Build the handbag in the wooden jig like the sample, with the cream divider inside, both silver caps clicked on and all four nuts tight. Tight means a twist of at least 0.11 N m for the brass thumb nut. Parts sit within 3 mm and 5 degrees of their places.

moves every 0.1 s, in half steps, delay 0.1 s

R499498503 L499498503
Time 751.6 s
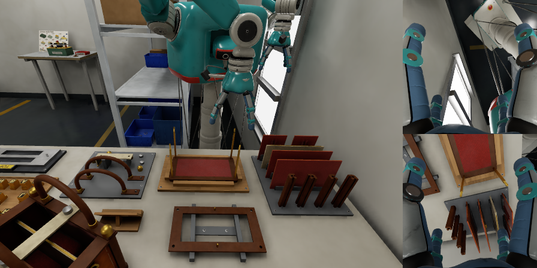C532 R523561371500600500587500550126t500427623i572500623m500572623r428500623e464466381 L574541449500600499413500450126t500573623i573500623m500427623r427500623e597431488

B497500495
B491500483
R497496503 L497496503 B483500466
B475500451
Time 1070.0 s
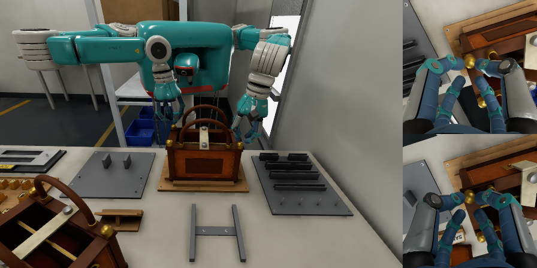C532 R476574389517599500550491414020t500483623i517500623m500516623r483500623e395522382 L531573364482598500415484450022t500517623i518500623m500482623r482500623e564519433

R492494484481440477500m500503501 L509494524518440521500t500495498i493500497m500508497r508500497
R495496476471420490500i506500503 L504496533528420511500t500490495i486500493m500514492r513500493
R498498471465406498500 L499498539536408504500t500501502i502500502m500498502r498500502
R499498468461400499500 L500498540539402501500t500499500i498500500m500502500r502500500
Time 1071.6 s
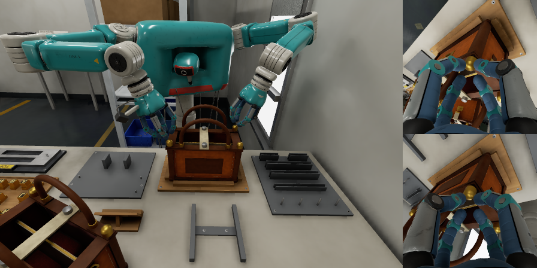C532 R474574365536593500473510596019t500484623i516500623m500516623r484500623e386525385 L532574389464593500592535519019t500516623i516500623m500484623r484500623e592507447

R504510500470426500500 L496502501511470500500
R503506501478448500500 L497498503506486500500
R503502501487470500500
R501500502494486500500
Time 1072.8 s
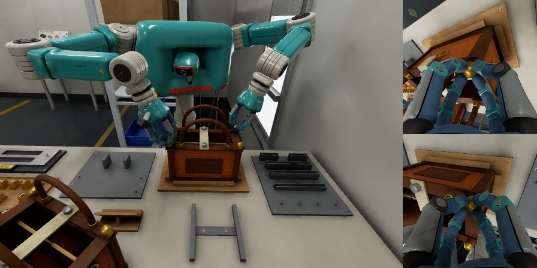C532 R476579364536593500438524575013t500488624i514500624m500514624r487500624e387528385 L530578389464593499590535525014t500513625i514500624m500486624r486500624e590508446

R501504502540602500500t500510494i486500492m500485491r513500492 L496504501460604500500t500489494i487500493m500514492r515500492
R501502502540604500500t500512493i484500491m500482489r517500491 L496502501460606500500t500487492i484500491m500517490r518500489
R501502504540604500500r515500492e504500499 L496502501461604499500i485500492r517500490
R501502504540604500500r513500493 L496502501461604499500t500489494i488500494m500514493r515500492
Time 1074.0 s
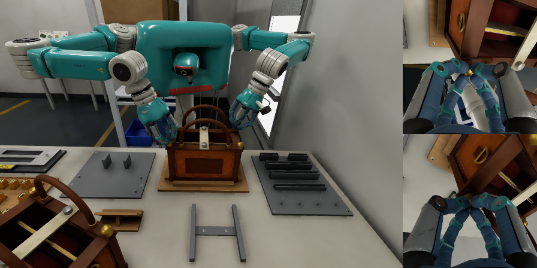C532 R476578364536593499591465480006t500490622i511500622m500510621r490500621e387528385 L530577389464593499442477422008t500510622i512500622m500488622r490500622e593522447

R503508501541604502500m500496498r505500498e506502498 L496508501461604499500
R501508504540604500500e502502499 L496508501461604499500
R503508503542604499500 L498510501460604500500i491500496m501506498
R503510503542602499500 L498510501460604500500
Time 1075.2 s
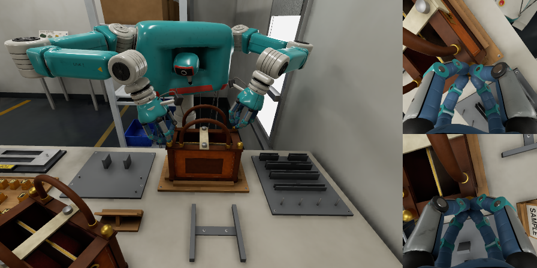C532 R475578364536593499415532458001t500492621i508500620m500507619r490500621e387528385 L530577389464593499503502600005t500507621i510500622m500489622r489500622e593530447

Ri497500499
R503512501504504500500
L496510500500502500500
hold
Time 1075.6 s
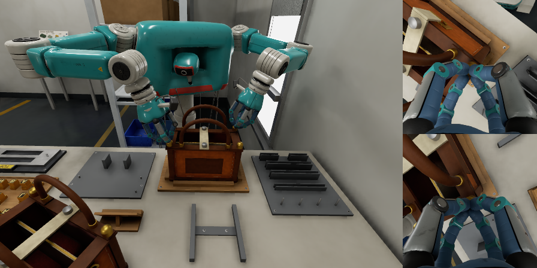C532 R475578364536593499409534476001t500492621i508500620m500507619r490500621e387528385 L530577389464593499520509598005t500507620i509500621m500489622r489500622e593531447

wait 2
Rt500499501i500500501m500502503r501500500
Rm500502503
Rm500502502 Lt500499500
R501504502t500499500i501500500 L497504499t500500501i497500498m500505498r505500497
R496494501t500496501i504500501m500506503r498500500 L502492499t500504502i501500500m500501500r501500499
R496490501489472500500t500494501i507500502m500509504r495500501 L504488500511474500500t500508502i506500501m500496501r496500500
R497490503472430500500t500493501i507500502m500508503r494500501 L503490501526432501500t500508502i507500502m500494502r494500502
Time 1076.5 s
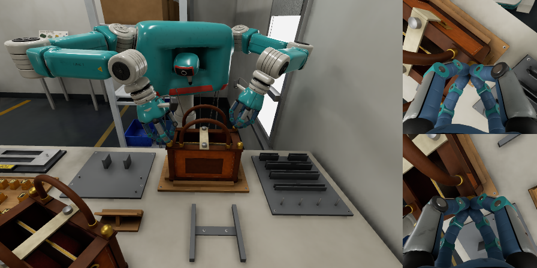C532 R475578364535594500409534476004t500490622i510500621m500508620r490500622e387528385 L531577389464593500521509597004t500508621i509500621m500490621r490500621e593530447

R497494503464406501500 L499494503536406499500e503482501
R498498501461400499500r497500501 L499496503539398501500
R500498500461398499500 L500498500539396501500
R501498502461398499500e502498499 L501498502540398500500m500499500
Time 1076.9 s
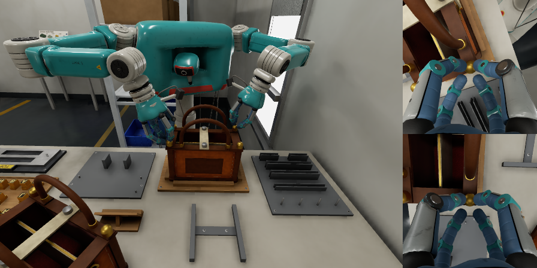C532 R475577364535593500443521420018t500484623i516500623m500515623r485500623e386528385 L531576389463593499459485590017t500516623i515500623m500485623r485500623e594527447

R499498503460398500500 L501496502539398501500
R499496503460396500500 L499498503539398501500
R499496503461398499500 L499498503540398500500
R501498502461398499500 L500498500540396500500
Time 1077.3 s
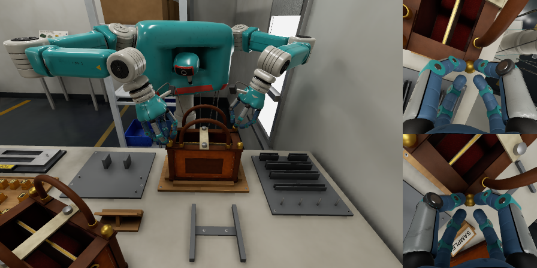C532 R475577364535594500517494402019t500483623i516500623m500516623r484500623e386527385 L531576389464593499411465529018t500516623i516500623m500484623r484500623e594525447

R498498501460398500500 L501498502539398501500
R498498501460396500500e502498499 L499496503539398501500
R499498503460396500500 L499498503540398500500
R499498503460398500500 L498498501540398500500
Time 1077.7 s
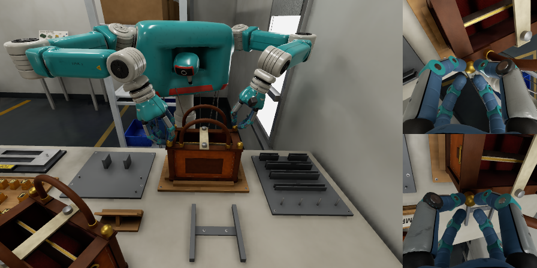C532 R475577364535594500580470447019t500483623i516500623m500516623r484500623e386528385 L531576389464593499420469448018t500516623i516500623m500484623r484500623e594522447

R499498503461398499500 L499498503539398501500
R501496502461398499500 L501496502539398501500e500478500
R501496502460398500500 L501496502539398501500
R499498503460398500500e502498499 L501496502540398500500
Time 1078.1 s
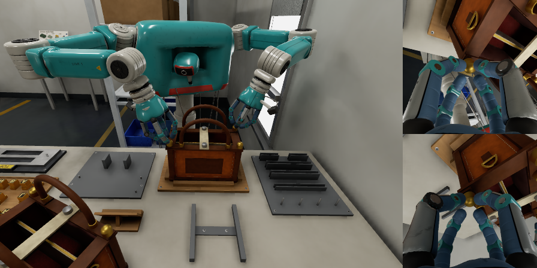C532 R475577364535594500590466528019t500483623i516500623m500516623r484500623e386528385 L531576389463593500483493402018t500516623i516500623m500484623r484500623e594519447

R499498503461398499500 L499498503540398500500
R498496501461398499500 L498498501540398500500
R498498501461398499500 L499498503539398501500
R501498502460396500500e502498499 L499498503539396501500
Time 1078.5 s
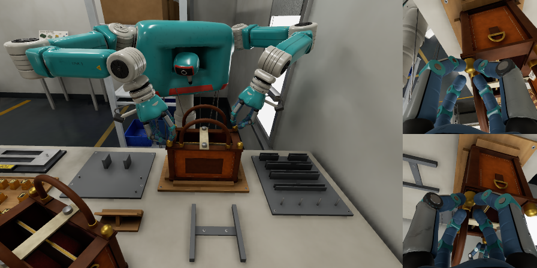C532 R475577364535594500532487594019t500483623i516500623m500516623r484500623e386528385 L531576388463593500563525427018t500516623i516500623m500484623r484500623e593513447

R501498502459396498500 L499496503540398500500
R499496503459398498500 L499496503540398500500
R499498503461400499500 L499498503540398500500
R499496503460398500500i499500500r501500500 L500498500539398501500t500499500m500501500r501500500
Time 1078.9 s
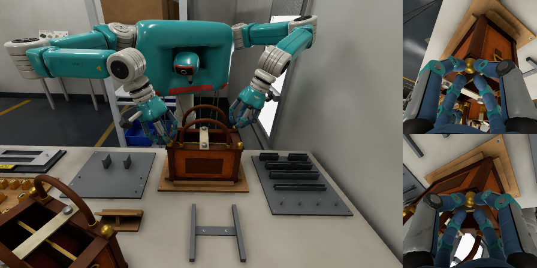C532 R475577364536593500465513593019t500483623i516500623m500516623r484500623e386528385 L531576389464593499593536491018t500516623i516500623m500484623r484500623e592510447

R503504501470424500500t500504500i495500500m500496500r505500500 L498504501530426500500t500495500i496500500m500505500r505500500
R507516502487468500500 L493516503513468500500
R507518502508520499500t500504500i495500500m500495500r505500500e507506497 L492516501492520501500t500495500i496500500m500505500r505500500
R503506501525568499500t500504500m500495500r501500500e504502499 L494508502474568499500t500499500i499500500m500501500r501500500
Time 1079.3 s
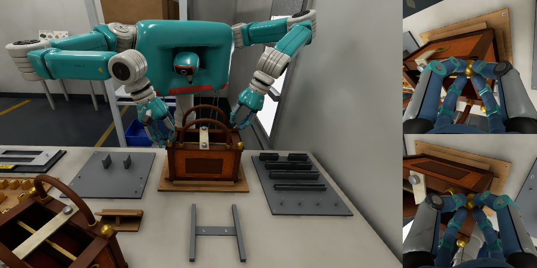C532 R476579364535594500424529558014t500486623i514500623m500514623r487500623e387530385 L530578389464593499582532547013t500513623i514500623m500487623r487500624e590507446

R501504502536594499500t500502499i494500497m500495497r506500497 L497506503463594499500t500494497i493500497m500506497r507500496
R501504502540602500500t500504497i490500494m500491494r511500494 L496506501461604499500t500493496i491500496m500509496r510500495
R501504502543604501500m500491494 L497506503461606499500i492500496
R501502502543606501500i492500496m500492496r510500495e504500499 L497504503460606500500m500508496r509500496
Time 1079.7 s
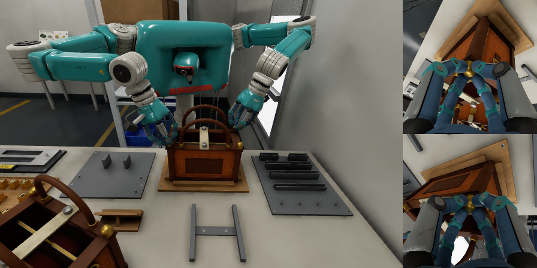C532 R476579364536593500473511596012t500487623i513500623m500513623r487500623e387530385 L530578388464593499592536483012t500512624i513500623m500487623r488500623e592512446

R500502500540606500500r509500496 L497506503460606500500i494500497
R500504500539604501500 L497506503460604500500
R500504500540604500500 L497508503459606498500
R500504500542604499500e504502499 L496508501459606498500
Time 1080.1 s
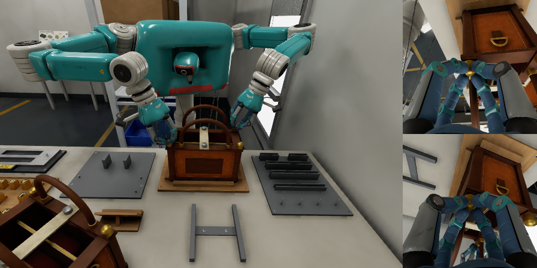C532 R476579364536593499548482586010t500488621i513500623m500511622r489500623e387530385 L530578388463593499550519415010t500512623i512500622m500489622r489500623e593516446

R500504500543604501500t500503500i491500496m500496498r507500497 L496508501461604499500i494501498m500505498r506501497
R500506500541604502500 L496508501461604499500
R500506500541604502500 L498510501460606500500
R499508503542604499500 L498510501460604500500t500496498i493500497m500506498r506500497e503516503
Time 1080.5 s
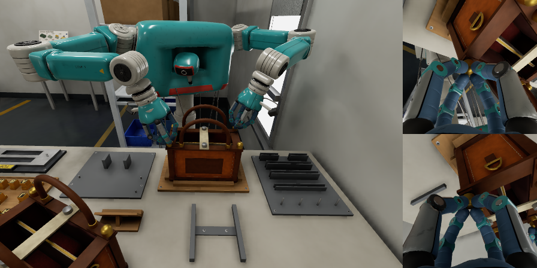C532 R476579364536593499592465519008t500488622i512500622m500510621r490500622e387530385 L530577389464593500475490404008t500511622i513500622m500489622r491500622e593520446

R501508502542606499500m500499500e500502500 L497512499460606500500
R501510502543604501500t500503498i494500497m500497499e502500499 L496512500460606500500r505500497
R501510502543604501500 L496512500460604500500
R501510502542604499500 L493512498460604500500
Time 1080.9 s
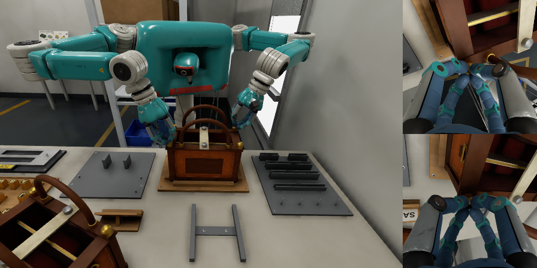C532 R476578364536593499575471440006t500489622i510500622m500508620r490500622e387530385 L530577389464593500417467456005t500509621i512500622m500490621r491500622e594523447

R501510504542604499500 L493512498460606500500
R501510504542604499500 L493512498460606500500m500505498
R503510503542604499500 L493512498460606500500
R503510503542604499500r507500496e504504499 L492512501460606500500
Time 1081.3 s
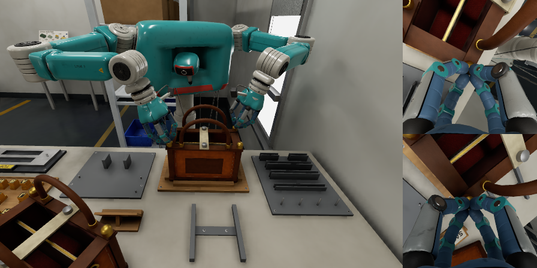C532 R476578364536593499508495400003t500490621i508500621m500507620r489500623e387530385 L531577389464593499413467537004t500508621i511500622m500490621r491500621e594526447

R503510503542602499500e502502499 L492512501460604502500
R504510505544602498500e500504500 L492512501462604501500
R504510505542604499500e502506499 L492512501461606499500
R506510504542604499500 L492512501460606500500
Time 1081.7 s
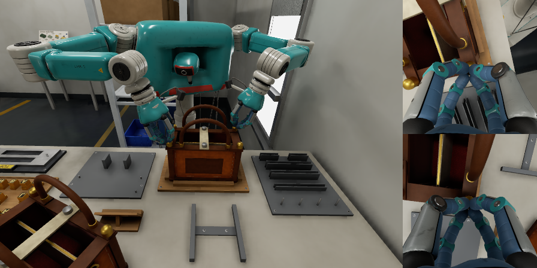C532 R475578364536593499430526434002t500491621i508500621m500506619r489500622e387530385 L531577389464593499476492597004t500507621i510500621m500490622r491500620e594529447

R505510502532576499500 L492512501470578500500
R505510502515534501500 L492512501487536500500
Rr506500497
R505512502502502499500
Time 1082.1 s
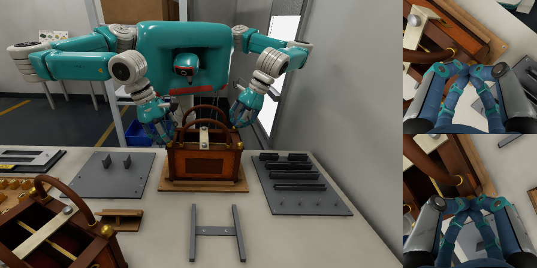C532 R475578364535594499409534475002t500491620i508500620m500506619r490500622e387530385 L531577389464593499519509598004t500508621i509500621m500490621r491500621e593530447

hold
hold
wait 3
R501500502i497500499m500500501 L496502501
R496490501500494500500t500498501i500500501m500503502r502500499 L501492502503496501500t500502501i500500499m500502499r501500500
